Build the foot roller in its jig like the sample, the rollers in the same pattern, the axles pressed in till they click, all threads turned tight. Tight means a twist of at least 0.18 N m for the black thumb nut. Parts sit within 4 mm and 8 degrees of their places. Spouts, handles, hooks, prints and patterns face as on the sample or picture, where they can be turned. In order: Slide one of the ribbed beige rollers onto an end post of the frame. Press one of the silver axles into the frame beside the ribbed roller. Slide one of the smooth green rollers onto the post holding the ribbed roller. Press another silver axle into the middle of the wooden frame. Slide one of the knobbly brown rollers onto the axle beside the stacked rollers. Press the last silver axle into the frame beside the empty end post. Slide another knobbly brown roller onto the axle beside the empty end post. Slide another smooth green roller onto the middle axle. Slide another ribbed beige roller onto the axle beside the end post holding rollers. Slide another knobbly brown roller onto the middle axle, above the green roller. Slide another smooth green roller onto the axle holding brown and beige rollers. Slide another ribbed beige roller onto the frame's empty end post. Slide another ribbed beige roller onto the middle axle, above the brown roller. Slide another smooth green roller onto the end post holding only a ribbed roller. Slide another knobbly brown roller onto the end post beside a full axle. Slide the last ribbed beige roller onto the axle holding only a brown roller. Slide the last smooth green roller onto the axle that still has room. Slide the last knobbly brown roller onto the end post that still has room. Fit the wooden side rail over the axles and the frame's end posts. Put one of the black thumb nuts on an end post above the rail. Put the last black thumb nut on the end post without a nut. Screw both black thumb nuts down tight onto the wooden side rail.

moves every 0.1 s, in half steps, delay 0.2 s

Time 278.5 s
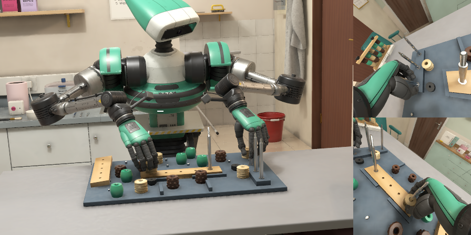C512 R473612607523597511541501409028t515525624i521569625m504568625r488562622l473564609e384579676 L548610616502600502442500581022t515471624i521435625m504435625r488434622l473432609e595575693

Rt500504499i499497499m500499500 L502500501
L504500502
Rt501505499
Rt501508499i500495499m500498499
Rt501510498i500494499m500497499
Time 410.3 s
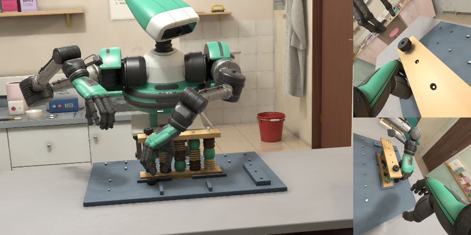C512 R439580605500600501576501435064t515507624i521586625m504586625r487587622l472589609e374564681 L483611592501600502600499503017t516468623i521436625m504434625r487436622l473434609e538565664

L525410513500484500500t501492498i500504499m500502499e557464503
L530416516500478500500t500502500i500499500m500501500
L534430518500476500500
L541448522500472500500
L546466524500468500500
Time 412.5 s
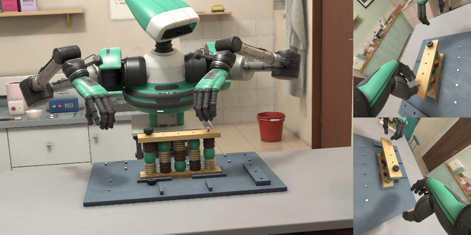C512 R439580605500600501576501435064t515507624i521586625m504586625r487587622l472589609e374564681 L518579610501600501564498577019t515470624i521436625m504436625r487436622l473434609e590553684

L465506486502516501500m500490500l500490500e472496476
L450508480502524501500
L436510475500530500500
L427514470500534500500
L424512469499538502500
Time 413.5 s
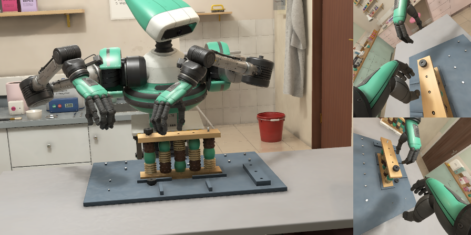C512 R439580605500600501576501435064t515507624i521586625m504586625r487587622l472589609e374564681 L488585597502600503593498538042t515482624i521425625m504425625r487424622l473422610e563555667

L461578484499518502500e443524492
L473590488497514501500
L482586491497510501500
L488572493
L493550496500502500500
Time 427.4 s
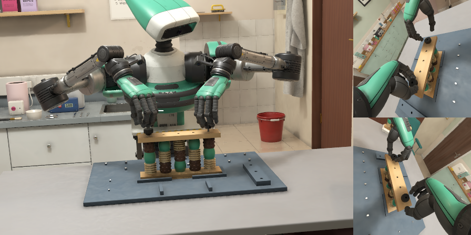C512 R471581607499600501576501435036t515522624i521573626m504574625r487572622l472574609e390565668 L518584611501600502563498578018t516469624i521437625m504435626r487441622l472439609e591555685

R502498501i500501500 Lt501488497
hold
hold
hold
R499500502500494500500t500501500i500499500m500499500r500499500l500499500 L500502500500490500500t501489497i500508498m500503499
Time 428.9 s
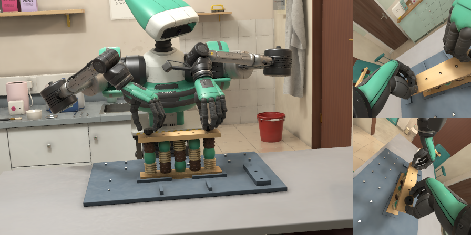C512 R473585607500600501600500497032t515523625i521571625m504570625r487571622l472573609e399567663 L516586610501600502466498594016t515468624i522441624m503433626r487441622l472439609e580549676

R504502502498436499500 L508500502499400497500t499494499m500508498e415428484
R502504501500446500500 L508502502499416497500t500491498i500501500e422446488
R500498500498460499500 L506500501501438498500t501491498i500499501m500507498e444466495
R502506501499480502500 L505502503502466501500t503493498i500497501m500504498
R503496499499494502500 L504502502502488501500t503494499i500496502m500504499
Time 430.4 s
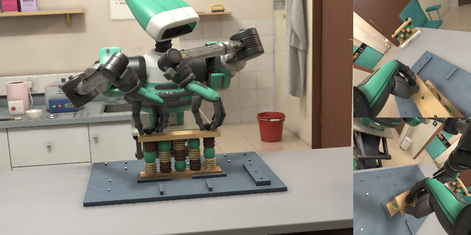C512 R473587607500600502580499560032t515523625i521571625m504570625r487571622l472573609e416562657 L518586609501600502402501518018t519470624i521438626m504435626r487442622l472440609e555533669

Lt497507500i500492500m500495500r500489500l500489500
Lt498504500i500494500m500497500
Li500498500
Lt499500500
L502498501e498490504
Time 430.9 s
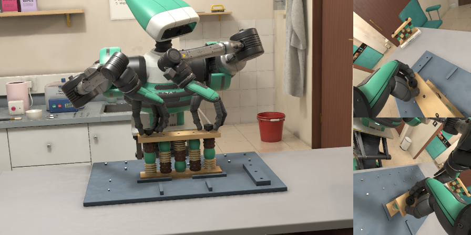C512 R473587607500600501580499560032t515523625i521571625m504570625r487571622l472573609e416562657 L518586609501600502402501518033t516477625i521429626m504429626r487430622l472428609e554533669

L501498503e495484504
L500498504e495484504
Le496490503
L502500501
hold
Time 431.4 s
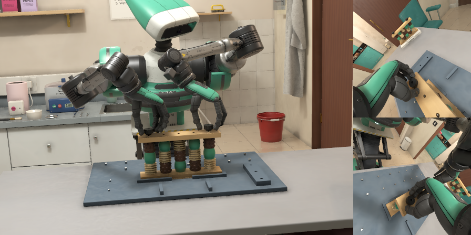C512 R473587607500600502580499560032t515523625i521571625m504570625r487571622l472573609e416562657 L518586610501600502402501518033t515477625i521430626m504429626r487429622l472427609e554530670

hold
hold
R499498502500502500500t500504500i500497500m500497500r500497500l500497500 L502498501500502500500t500496500i500504500m500504500r500503500l500503500
R500498500500504500500t500506500i500495500m500495500r500495500l500495500 L502500501500504500500t500494500i500506500m500506500r500505500l500505500e503490506
R503500499500510500500t500506500i500495500m500495500r500495500l500495500 L502500501500510500500i500506500m500506500r500505500l500505500e502482508
R502500501500520500500t500505500i500495500m500495500r500495500l500495500 L502500501500520500500t500495500i500505500m500506500r500505500l500505500e510478512
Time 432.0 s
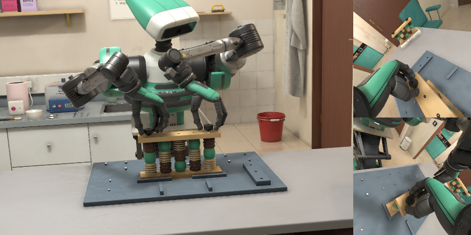C512 R473587607500600502580499560030t515524625i521570625m504570625r487570622l472572609e416562657 L518586610501600502402501519031t515476625i521431626m504430626r487430622l472428609e554530670

R499498502500542500500t500503499i500499500m500500499r500495500l500494500 L504496502500540500500t500495499i500503499m500501499r500506500l500506500
R499500502500564500500t501509497i500497499m500500499 L503500504502564501500t501489497i499505498m500501499r500505500
R501500503499586502500t503515495i500494498m500498499e420520532 L501500503504586502500t500484494i499507497m500502498
R501500503499602502500t504519494i500490497m500496499 L502498501504602502500t499483494i499508497
R503498504498608499500 L504498502501608503500t499482494i500509497m500503498
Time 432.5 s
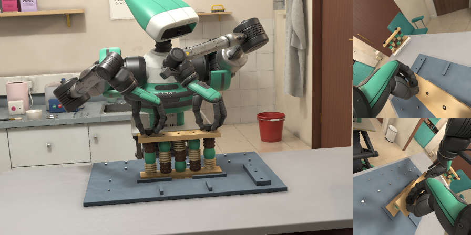C512 R473587607500600502595500532021t514529624i521566626m504565624r487562622l472563609e407566659 L518586610501600502412500548020t517472625i521437625m504436625r487439622l472437609e560525674

R503498504498608499500t503518494i499488496m500496499r500498500 L504498502501608503500t499483495m500503499
R503500504500608500500l501499500 L504496502501608503500i500511497m500504499r500501500l500501500
R504500502500606500500t504518494 L504496502503608504500t498483495e570536539
R504498502500602500500 L502498501503604504500
R502498501499598502500 L502498501501598503500
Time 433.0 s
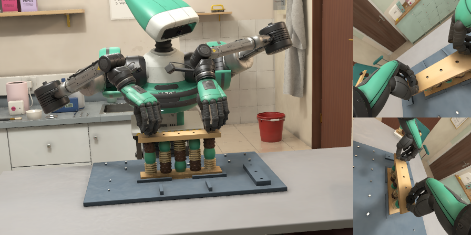C512 R473587607499600501579501439017t514532624i521565625m504563624r487560622l472562609e390567668 L518586610502600502491498600018t517469624i521436625m504436625r487440622l472438609e583530684

R502500501499596502500 L503496499501594503500
R503500499499596502500e554482467 L501496498503594504500m501506498
R503500499501598503500 L501496498503598504500e485560469
R502500501503602504500e578460464 L501496498503604504500
R502500501503606504500e579434470 L501496498503606504500
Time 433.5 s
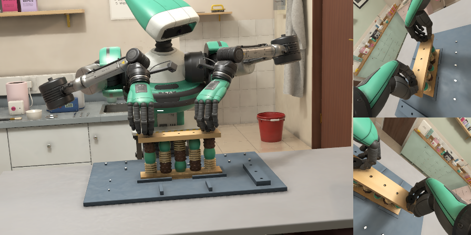C512 R473587608500600501500501400017t514532624i521565625m503563624r487560622l473562609e397564663 L518586610502600502574497568018t515469624i522437625m504436625r487441622l472439609e591541686

R504500502501608503500t505518495e584402479 L500496500503608504500
R502500501501602503500e582392491 L500496500501600503500
R500498500501582503500e572410502 L498496499501580503500
R500498500501556503500e551442507 L497496501502554501500
R498498499502528501500t505517494i499486496m501495498 L497494501501526498500
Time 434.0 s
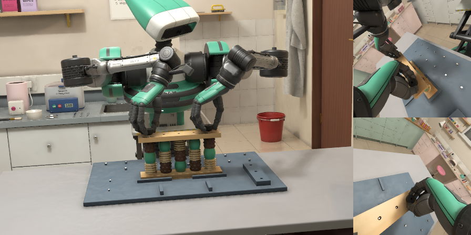C512 R474587608500600501418501443017t514532624i521566625m503563625r487560622l473562609e417544657 L519587610501600501597499478018t515470624i522437625m505436625r487441622l472439609e576550673

hold
hold
hold
R499498502500494500500t502510497i500492498m500498499 L497496501500494500500t500490497i499505498m500503499
R499500502500484500500t500501500i500499500m500499500e490482506 L497496501500484500500t500499500i500501500m500501500
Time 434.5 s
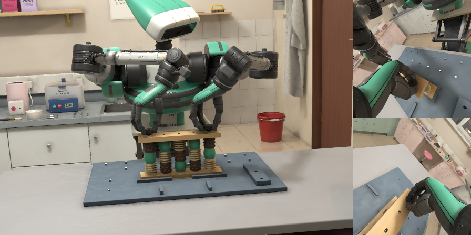C512 R474587607500600501406500466017t516532624i521566625m504563624r487560622l473562609e424537658 L519587610501600502589500454018t515470624i522438625m505437625r487441622l472439609e568550670

R499500502500456500500t499499500i500501500m500501500r500501500l500501500e473456517 L497496501498458499500t500501500i500499500m500499500r500499500l500499500e545494522
R499500502500430500500t499499500i500501500m500502500r500502500l500502500e448454525 L499496502499430497500t500501500i500498500m500498500r500498500l500498500
R499500502501410498500t499498500i500502500m500503500r500503500l500503500 L501498503499408497500i500497500m500497500r500497500l500497500
R499498502501398498500t499498500i500502500m500503500r500503500l500503500 L500500500498396499500t501501500i500498500m500497500r500497500l500497500
R497498501501394498500t499494500i500504500m500505501r500508500l500508500 L500502500497394501500t501504499i500496500m500496500r500492500l500492500e566474555
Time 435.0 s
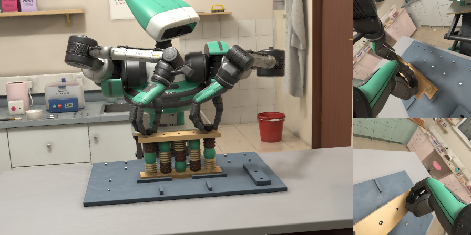C512 R473587607499600501421500438021t516530624i521568625m504564624r487560622l473563609e417530661 L518586610502600502599498483023t515473625i522435625m505436625r487440622l472438609e577549674

R497498501499396497500i500502500r500508500l500508500 L499502502498396499500r500492500l500492500
R498498499499400497500i500499500 L501500503496400498500t500502500
R500498500499402497500t500499500 L500498500496402498500i500499500
R500498500501402498500e448532525 L501500498498400499500e490456506
R498498499501402498500 L501500498498400499500
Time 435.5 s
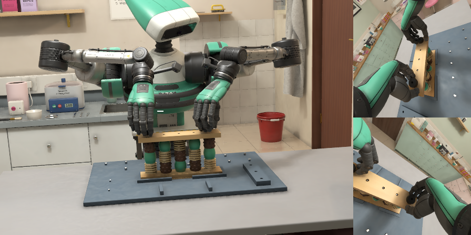C512 R473587607499600501506501400031t515524624i521571626m504570625r487570622l473572609e394535668 L518586610502600502570497572031t516477624i522431625m504431625r487430622l472428609e591542687

R497498496499404497500 L501500498496402498500
R497500496501406498500 L501502498499404497500e448466470
R499500497501404498500e519546476 L501500498499402497500
R501500498501398498500 L503500499499396497500
R499500497501394498500 L502498501499392497500e410480457
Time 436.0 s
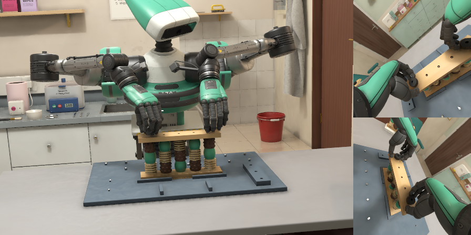C512 R473587607499600501582502443031t515524624i521569626m504570625r487570622l473572609e386544671 L518586610500600502486498599031t515477624i522431625m504431625r487430622l472428609e584532684

R501500498501392498500 L502500501499392497500
R503498499501396498500 L500498500500398496500e406498464
R502500501501414498500 L499502502502414496500e416492478
R502498501500440500500e565490480 L499500502501438498500
R499500502499470502500 L498498504501470498500
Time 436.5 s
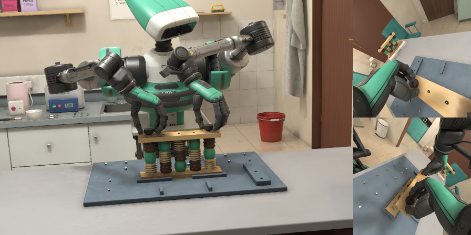C512 R473587607500600501593499536031t515524624i521569626m504570625r487570622l473572609e403552660 L519586610500600501411500545031t515477624i522431625m504431625r487430622l472428609e561527673

L498496504500492500500
R499500502
L500498500500500500500
Rt500505500i500496500m500496500r500496500l500497500 L500500500t500495500i499503500m500503500r500504500l500504500
R500500500500502500500t500506500i500495500m500495500r500495500l500496500 L500500500500502500500i499504500m500504500r500505500l500505500
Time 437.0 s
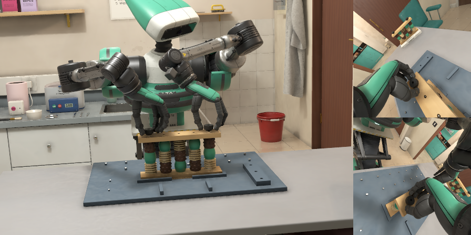C512 R473587607500600501580499561031t515524624i521569626m504570625r487570622l473572609e412551658 L518586610501600501402501518031t515477624i522431625m504431625r487430622l472428609e553527671

R500500500500506500500i500494500m500495500r500495500l500495500 L501500503500506500500t499495500i500505500m500504500r500505500l500505500
R499498502500512500500t500501500i500499500m500499500r500494500l500494500 L501498503500512500500t499500500i500505500m500504500r500505500l500505500
R499498502500524500500t501509497i500495498m500499499l500494500 L502498501500524500500t500497499i500501500m499500500r500504500l500504500
R499500502500546500500t502517494i499492497m500497498 L500500500502546501500t500489497i500504498m500501499
R499500502499570502500t503521493i499490497m500496498e426498529 L499500502502570501500t501481494i500507497m500502498
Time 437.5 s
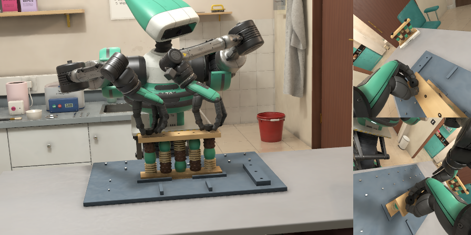C512 R473587607500600501582499557022t515528625i521565626m504565625r487564622l473567609e410551658 L518586610501600501403501522023t515473625i521436625m505435625r487436622l472434609e555527672

R501498503499590502500t503518494i499489497 L501498503502590501500t501479493i500509497m500504499
R503498504500602500500i499487496m500497499r500499500l500499500e419482545 L503498504502602501500i499510497m500504499r500501500l500501500e588498540
R503498504500604500500t504518494m500496499r500498500 L504498502501604503500t500482494
R503500504500602500500 L504498502503602504500i499511497e586520543
R504500502500600500500 L504498502504600502500
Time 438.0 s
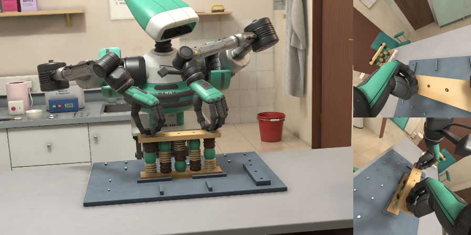C512 R473587607499600501600501491017t513532623i521565625m504563624r487561622l473562609e392549666 L518586610501600502439499579018t517469623i521436625m504436624r487439622l472437609e570525678

R504500502500596500500 L504498502501598503500
R504500502499594502500e510458503 L502498501501594503500e548536525
R502500501499594502500 L502498501503594504500
R502500501501594503500 L502498501503594504500t499483494m500505498
R502500501501596503500t506518494e557466474 L500496500503594504500
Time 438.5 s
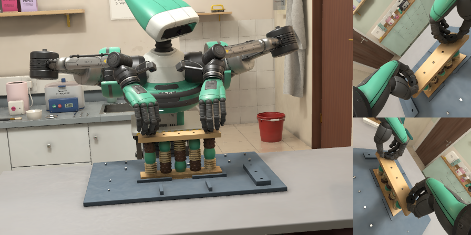C512 R473587607500600501553501416017t513531623i521565625m503563624r487559622l473562609e386540672 L518586610502600502526498596018t517469623i521436625m504436625r487439622l472437609e589533687

R502500501500598504500 L500496500503596504500e491556475
R502500501500602504500 L500496500503602504500
R502500501501608503500e595484467 L500496500501608503500
R502500501503610504500 L498496499501610503500
R501500503503602504500e604478483 L497496501502602501500e415506443
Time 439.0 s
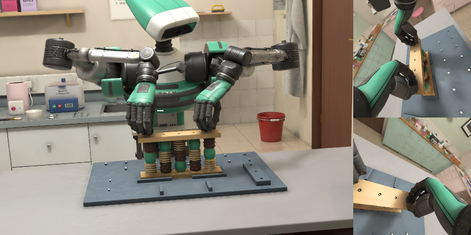C512 R473587607500600501467501406017t514532623i521565625m503563624r487559622l473562609e402532665 L519587610502600502592497539018t516469624i521436625m503436624r487439622l472437609e588546683

R501500503503584504500e593460500 L497496501502584501500
R501500503501562503500e574466505 L497496501500560500500
R501500503502532501500 L496496503500532500500
R501500503502510501500
hold
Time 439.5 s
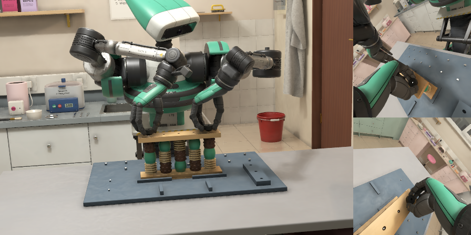C512 R473587607499600501408500461017t514532623i521565625m503562624r487559622l473562609e426525662 L519587610500600502591500458018t516469624i521436625m504436624r487439622l472437609e570549671

L496494500499500497500t499482494
hold
hold
L497496501
R499500502500498500500t503511497i500491498m500497499 L496496503499498497500t499488497i500506498m501503499
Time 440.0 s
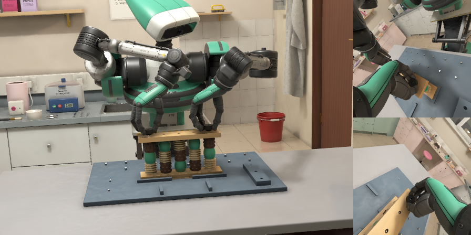C512 R473587607499600501406499466017t515532623i521566625m503563624r487559622l473562609e427525662 L519587610500600502589501454018t516470624i521437625m504436624r487439622l472437609e568549670

R499500502500492500500t501503500i500498500m500499500 L496496503499492497500t500497500i500501500m500501500
R499500502501480498500t500499500i500501500m500501500r500501500l500501500 L497496501499478497500t500501500i500499500m500499500r500499500l500499500
R499500502501452498500t500499500i500501500m500502500r500502500l500502500 L497496501496450498500i500498500m500498500r500498500l500498500
R499500502499424497500t499498500i500501500m500503500r500503500l500503500e434484517 L499498502496424498500t500500499i500497500m500497500r500497500l500497500
R499498502499406497500t499498500i500502500m500503500r500503500l500503500 L501498503498406499500t500501499i500497500m500497500r500497500l500497500e582490550
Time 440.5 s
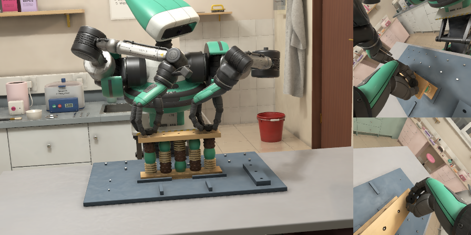C512 R473587607499600502411500455020t515530624i521568626m503563624r487560622l473562609e425525662 L518586610501600502594499465022t515473625i521436625m504436624r487439622l472437609e570549671

R497498501498396499500t499497500i500503500m500503500r500503500l500503500 L501500503498396499500i500497500r500497500l500497500
R497496501498396499500i500502500e404510528 L499500502498394499500t501501500e559466552
R497498501501398498500t500497500i500500499m500502500r500507500l500507500 L500500500498396499500t501502500m500499500r500496500l500495500
R497498501501402498500e422528527 L500500500496402498500t500502500i500499500m500498500r500495500l500495500
R498500499499404497500t501498501i500499500m501502501 L500502500496404498500m500498501
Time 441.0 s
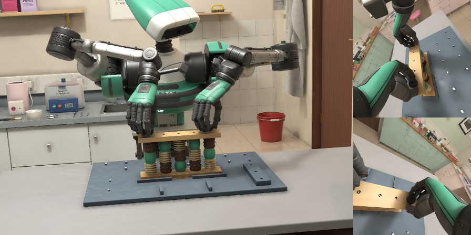C512 R473587608499600501481501402027t514527624i521571626m503568624r487564622l472567609e404524668 L518586610501600503585497553027t516474624i521432625m504433624r487435622l472432609e589545684

R498498499499408497500 L503500499498406499500t499501501
R498500499501410498500t500499500 L501500498498408499500
R499498497501410498500e477540501 L501500498499410497500i500499500e459462478
R498498495500410496500e493556487 L501500498499410497500
R497498496501410498500e507574474 L500498500497408496500
